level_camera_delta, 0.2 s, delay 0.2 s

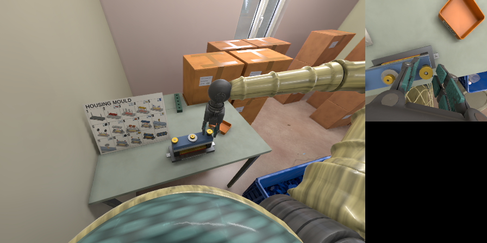R 139 481 399, 0 100 0, 97 0 -25, 42. Base. Head -13 46. Camera 624, 0 72 69, 100 0 0

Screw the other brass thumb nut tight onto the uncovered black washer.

R500501500500410500500 B500500500
